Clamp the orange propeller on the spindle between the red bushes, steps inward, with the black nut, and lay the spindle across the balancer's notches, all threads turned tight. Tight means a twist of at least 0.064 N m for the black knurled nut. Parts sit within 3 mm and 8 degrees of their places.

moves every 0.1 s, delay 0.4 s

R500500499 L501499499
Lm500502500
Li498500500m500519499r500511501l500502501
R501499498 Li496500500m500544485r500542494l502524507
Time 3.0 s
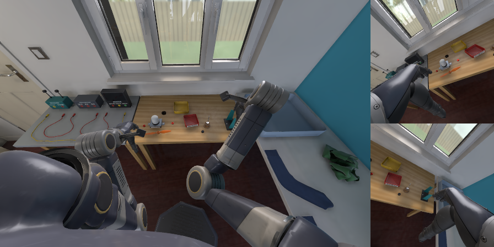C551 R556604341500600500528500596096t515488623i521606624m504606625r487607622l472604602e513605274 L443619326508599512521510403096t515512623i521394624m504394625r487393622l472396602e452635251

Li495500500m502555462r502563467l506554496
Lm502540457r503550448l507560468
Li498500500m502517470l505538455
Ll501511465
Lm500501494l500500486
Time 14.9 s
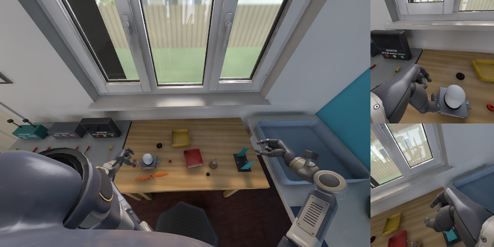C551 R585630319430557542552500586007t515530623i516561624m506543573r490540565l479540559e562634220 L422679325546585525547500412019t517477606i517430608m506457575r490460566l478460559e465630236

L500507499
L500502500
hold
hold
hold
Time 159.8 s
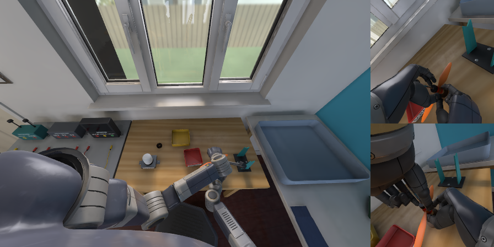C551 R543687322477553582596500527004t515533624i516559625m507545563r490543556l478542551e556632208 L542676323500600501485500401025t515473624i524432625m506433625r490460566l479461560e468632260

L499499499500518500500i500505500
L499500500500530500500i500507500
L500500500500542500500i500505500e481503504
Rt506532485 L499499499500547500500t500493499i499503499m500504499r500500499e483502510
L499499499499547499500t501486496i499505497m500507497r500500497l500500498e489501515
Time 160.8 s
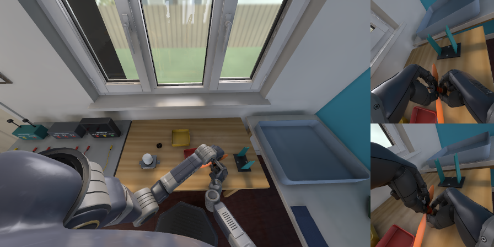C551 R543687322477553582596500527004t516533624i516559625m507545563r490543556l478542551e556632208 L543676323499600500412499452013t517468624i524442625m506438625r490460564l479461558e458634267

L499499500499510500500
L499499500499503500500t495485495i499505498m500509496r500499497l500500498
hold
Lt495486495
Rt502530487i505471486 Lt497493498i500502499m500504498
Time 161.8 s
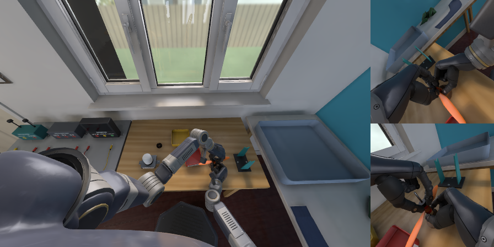C551 R543687322478553582596500527004t517533624i516559625m507545563r490543556l478542551e556632208 L543676323500600500401500515011t520466624i524444624m505438625r491459558l479460553e463631276

Ri504476490 Lt497507500i499489500m501495500l500501504
Rt502522492 Lt497505500i499492501r499499504
Lt497502500r499500504l500500503
Lr500499503
Rt503522492 Lr500500502l501500502
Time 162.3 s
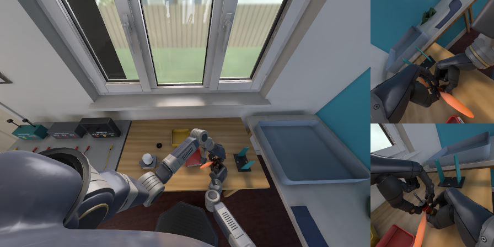C551 R543687322477553582596500527004t516533624i518560626m507545563r490543556l478542551e556632207 L543676323500600500401500515028t518475624i525433625m505431625r491460560l479461556e463631277

Lr500500502
hold
hold
L499493501
L500484503
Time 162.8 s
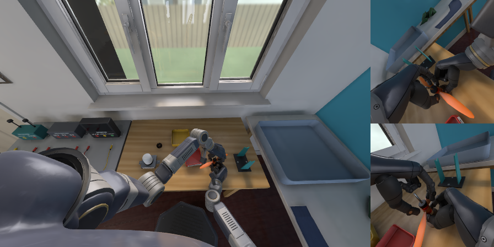C551 R543687322477553582596500527004t515533624i518559626m507545563r490543556l478542551e556632207 L543676323500600500401500515032t515477624i524430625m506430625r490460565l479461560e463631277

R499496500 L497472507498496498500
R499491500t504522492i502477490 L493462511493491496500
R500485500 L487459512488486493500
R500482499 L481462511483481491500
R502477499499501499500 L478469510481478489500
R508470499497502498500 L478474509482477488500
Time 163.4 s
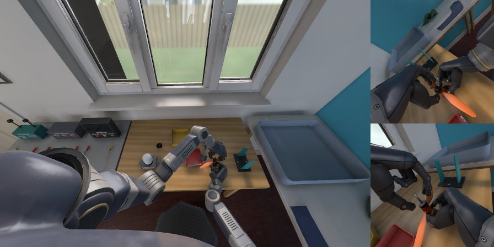C551 R543686322477553582596500527004t515533624i518559626m507545563r490543556l478542551e556632207 L542667325502600497401502511032t515477624i524430625m506430625r490460566l479461560e464630278

R521466499492506495500 L477479509483477488500
R536466499485511492500 L476484509483476488500
R541469500479512490500 L476489508484475488500
R537473501475511489500 L476493508486475488500
R531477502473510490500 L476497508487475489500
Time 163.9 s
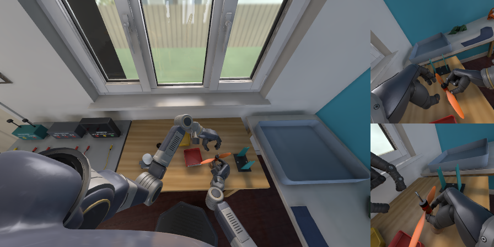C551 R546674322481556580597499524005t516533624i516559626m507545563r490543556l478542551e556630203 L533649330527592472406518470032t515477624i524430625m506430625r490460566l479461560e460632274

R528479502472509490500 L476501507487474489500
R526481502471509490500 L476507507487473490500
R524482502471508491500 L476513506487472492500
R523483503472508492500 L476519506488472494500
R522485503472509492500 L477524506489473495500
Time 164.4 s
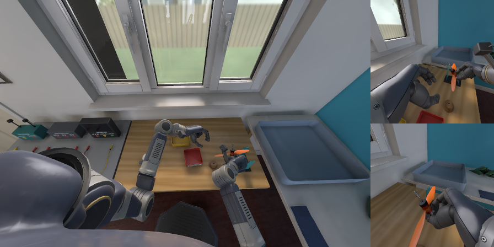C551 R565661321505583555599489508005t516533624i516559626m507545563r490543556l478542551e553634215 L522644335557575468432521429032t515477624i524430625m506430625r490460566l479461560e454634263

R520487503471509493500 L481522504490477496500
R519488503471509493500 L486517503493483498500
R519492503472509493500e492482544 L492510502496490499500
R519498503472508494500e486480539
R513511502478506495500e487483529 L500500499500499500500
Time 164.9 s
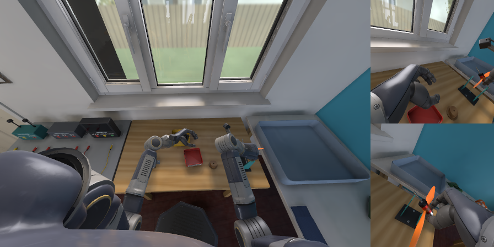C551 R580652321525597497597475502005t516533624i516559626m507545563r490543556l478542551e551631250 L509653340580559491484506401032t515477624i524430625m506430625r490460566l479461560e445633243

R507524500488503497500t501522492e491490515
R503528499496501499500e495496505
R501522499
R500513499
hold
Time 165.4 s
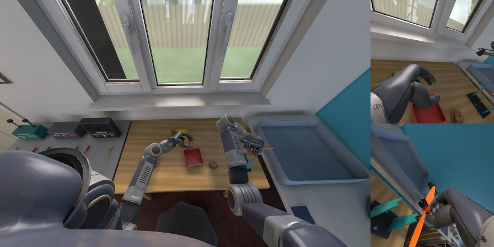C551 R589650320530582451594467501005t517533624i516559626m507545563r490543556l478542551e547624267 L506657341582557498497500400032t515477624i524430625m506430625r490460566l479461560e444633240

hold
hold
hold
hold
hold
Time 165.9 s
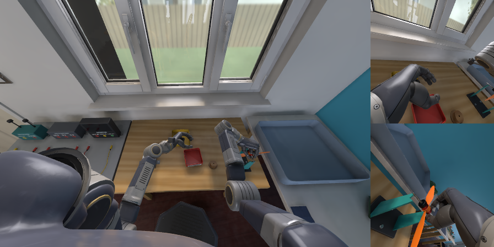C551 R590660320530580448594466502005t515533624i516559626m507545563r490543556l478542551e546623268 L506657341582558498497500400032t515477624i524430625m506430625r490460566l479461560e444633241

R501499499
L501499499
hold
hold
hold
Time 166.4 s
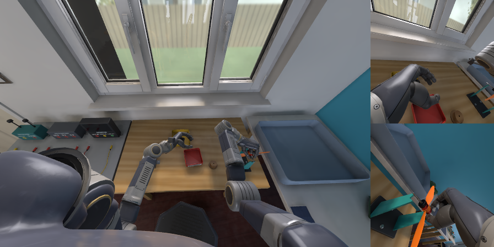C551 R590660320530580448594466502005t515533624i516559626m507545563r490543556l478542551e546623268 L506657341582558498497500400032t515477624i524430625m506430625r490460566l479461560e444633241

R500502499
R501506499
R501508499
R500508499499500500500
R500507500
